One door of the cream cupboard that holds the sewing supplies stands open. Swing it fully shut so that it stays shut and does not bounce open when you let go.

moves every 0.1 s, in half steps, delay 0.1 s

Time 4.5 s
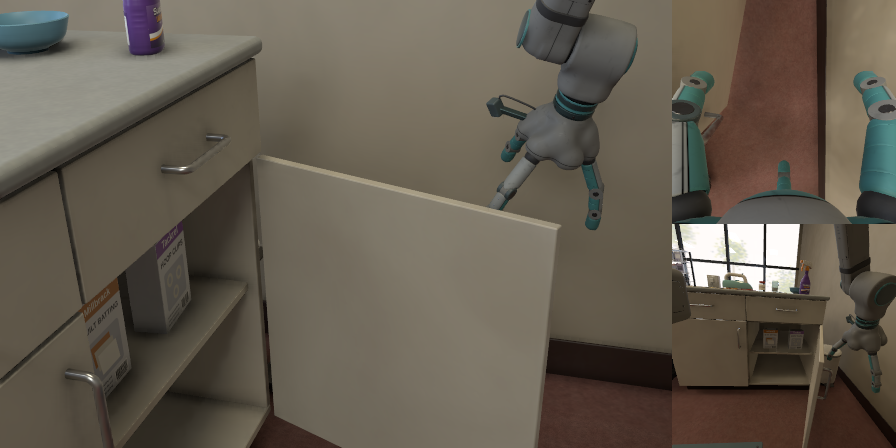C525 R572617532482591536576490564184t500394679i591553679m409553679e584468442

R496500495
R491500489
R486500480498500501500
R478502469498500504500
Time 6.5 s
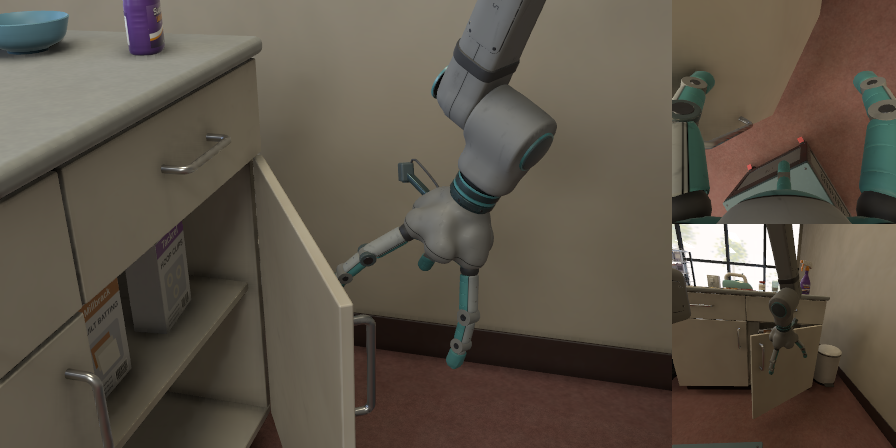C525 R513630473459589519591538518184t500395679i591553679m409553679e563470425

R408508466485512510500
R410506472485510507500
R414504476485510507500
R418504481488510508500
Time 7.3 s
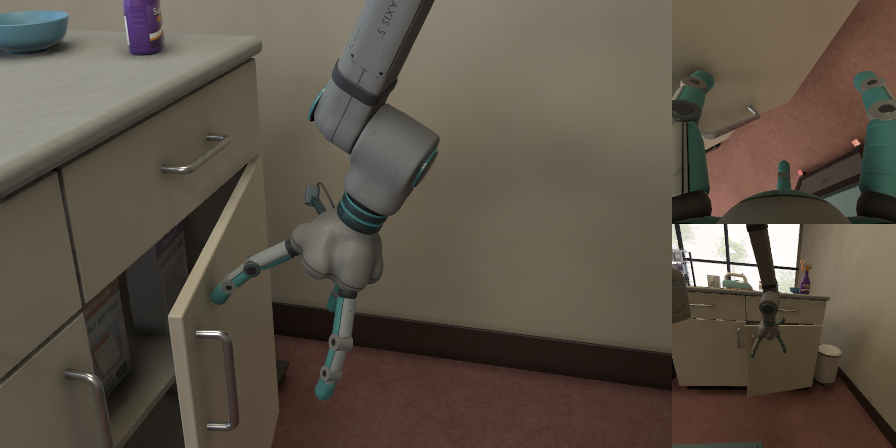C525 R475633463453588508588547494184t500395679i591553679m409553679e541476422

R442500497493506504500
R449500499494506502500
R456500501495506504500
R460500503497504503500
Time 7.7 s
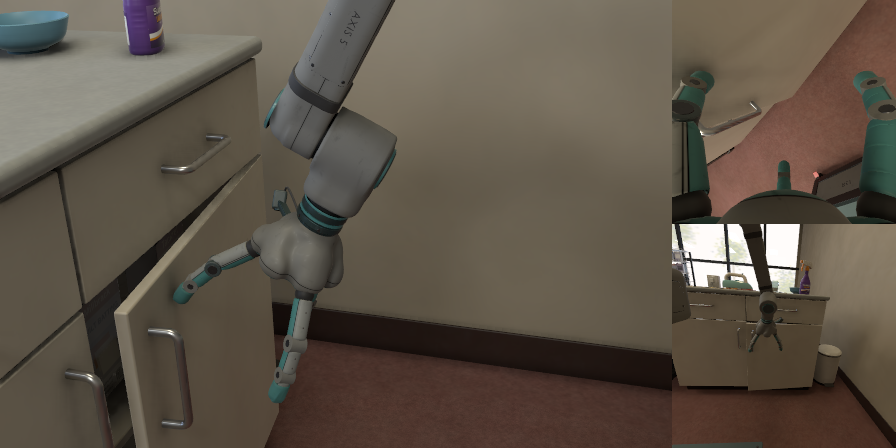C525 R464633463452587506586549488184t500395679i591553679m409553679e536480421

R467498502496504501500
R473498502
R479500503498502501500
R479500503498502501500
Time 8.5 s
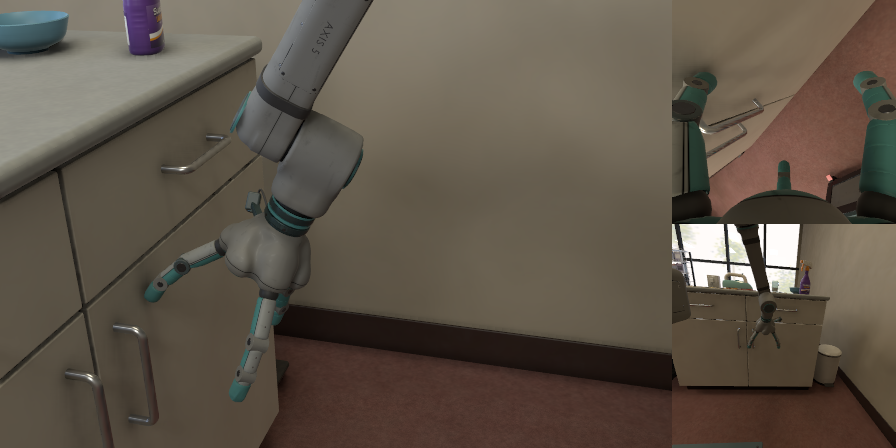C525 R457633463450587505585550485184t500398680i591553679m409553679e532483420

hold
Rt500493498
Rt500492497
R501500502t500491496
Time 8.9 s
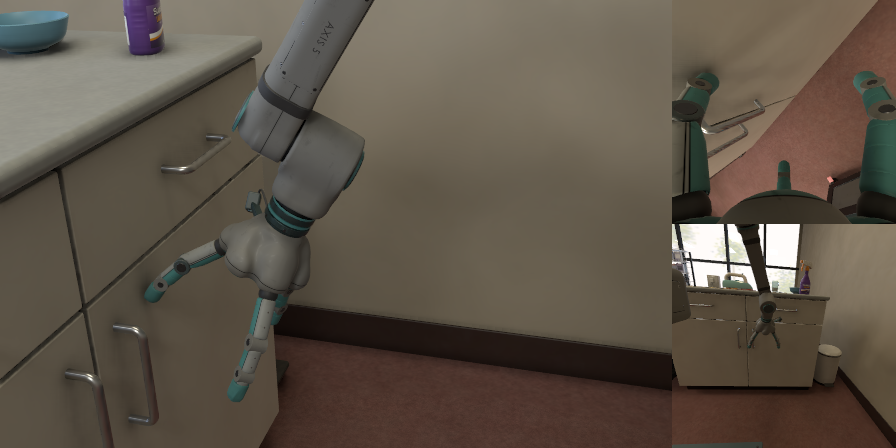C525 R456633463450586506585551485184t500399681i591553679m409553679e533483420

R510498499t500490496
R526496494t500490496
R545494488
R567494480t500502501
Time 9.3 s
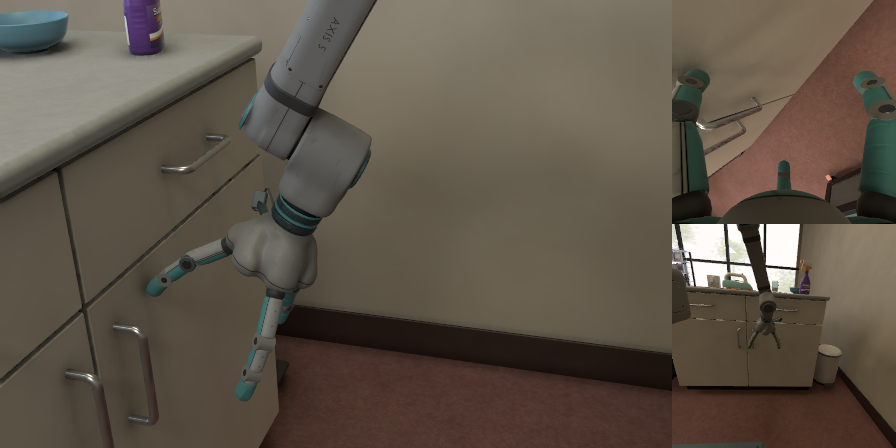C525 R462633462451587506586549485184t500389677i591553679m409553679e535480420

R581486478t500505502
R589480474t500505502
R589476474
R580474476
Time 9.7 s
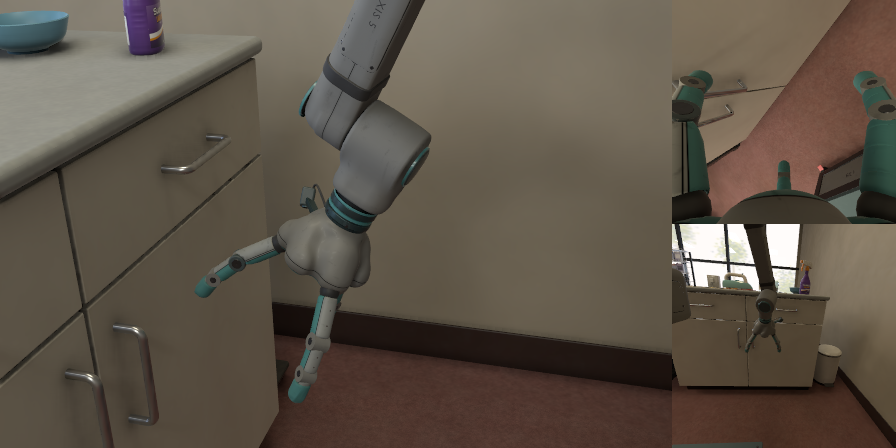C525 R482628456451587506585550485184t500394679i591553679m409553679e545471421

R565474481
R546480487
R531486490
R516492494
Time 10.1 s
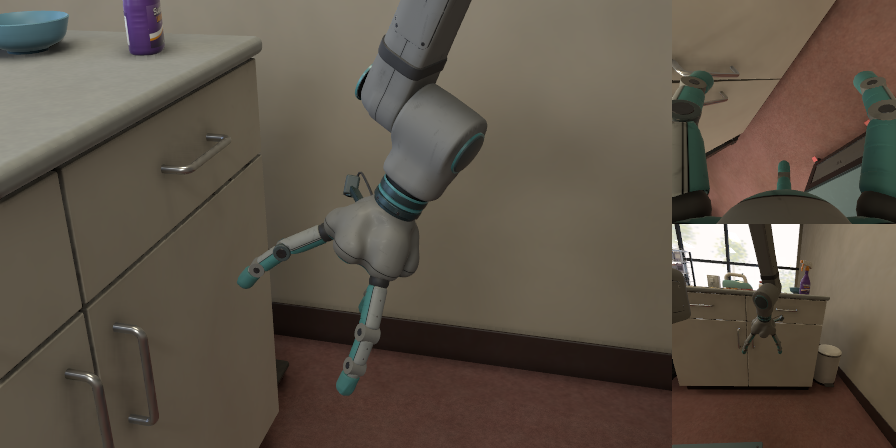C525 R491624453451587506586549485184t500394679i591553679m409553679e552465420

hold
hold
R500500500
hold
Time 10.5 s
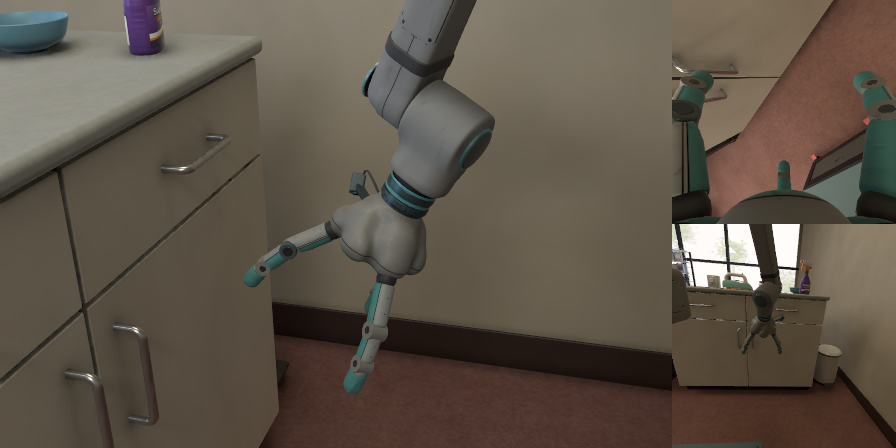C525 R492624453451587505586549484184t500394679i591553679m409553679e552464420

hold
hold
hold
hold
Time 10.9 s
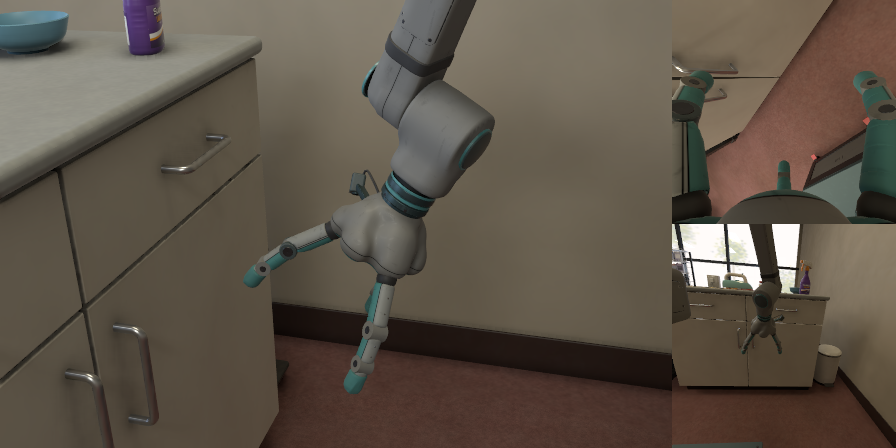C525 R492624453451587505586549484184t500394679i591553679m409553679e552464420

hold
hold
hold
hold
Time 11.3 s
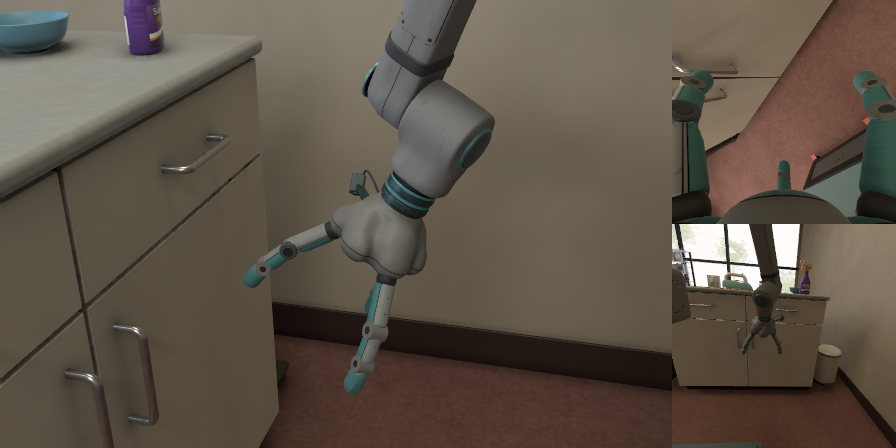C525 R492624453451587505586549484184t500394679i591553679m409553679e552464420

done
